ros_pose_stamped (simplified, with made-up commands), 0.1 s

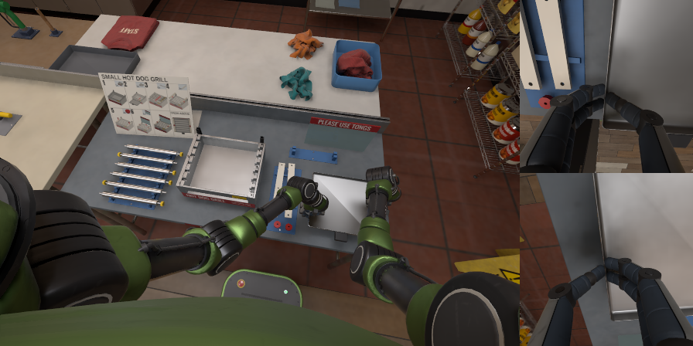R 519 -403 74, 0 0 -100, 2 100 0, 0, tips 0 -8 144, 12 6 145, -12 6 146. L 436 -143 74, 0 0 -100, -2 -100 0, 0, tips 0 6 143, 12 -8 146, -12 -8 146. Base. Camera 100 7 1015, 46 8 -89, 17 -99 0
right_pose: {position: {x: 0.5192, y: -0.4027, z: 0.0743}, orientation: {x: 0.010, y: 1.000, z: 0.000, w: 0.001}}
right_gripper: {position: 0.0000}
right_thumb: {thumb_x: 0.0000, thumb_y: -0.0084, thumb_z: 0.1443}
right_index: {index_x: 0.0115, index_y: 0.0058, index_z: 0.1451}
right_middle: {middle_x: -0.0115, middle_y: 0.0060, middle_z: 0.1456}
left_pose: {position: {x: 0.4356, y: -0.1427, z: 0.0742}, orientation: {x: 1.000, y: -0.010, z: -0.001, w: 0.000}}
left_gripper: {position: 0.0000}
left_thumb: {thumb_x: 0.0000, thumb_y: 0.0062, thumb_z: 0.1435}
left_index: {index_x: 0.0115, index_y: -0.0083, index_z: 0.1460}
left_middle: {middle_x: -0.0115, middle_y: -0.0081, middle_z: 0.1463}
base: {forward: 0.0000, left: 0.0000, turn_left: 0.000}

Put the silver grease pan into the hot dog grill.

right_pose: {position: {x: 0.4702, y: -0.3681, z: 0.0856}, orientation: {x: 0.007, y: 1.000, z: 0.001, w: 0.000}}
right_gripper: {position: 0.0002}
right_thumb: {thumb_x: 0.0000, thumb_y: 0.0109, thumb_z: 0.1334}
right_index: {index_x: 0.0115, index_y: -0.0082, index_z: 0.1384}
right_middle: {middle_x: -0.0115, middle_y: -0.0088, middle_z: 0.1384}
left_pose: {position: {x: 0.3858, y: -0.1093, z: 0.0867}, orientation: {x: 1.000, y: -0.009, z: -0.001, w: 0.001}}
left_gripper: {position: 0.0004}
left_thumb: {thumb_x: 0.0000, thumb_y: -0.0111, thumb_z: 0.1341}
left_index: {index_x: 0.0115, index_y: 0.0065, index_z: 0.1392}
left_middle: {middle_x: -0.0115, middle_y: 0.0088, middle_z: 0.1385}
base: {forward: 0.0000, left: -0.0001, turn_left: 0.000}
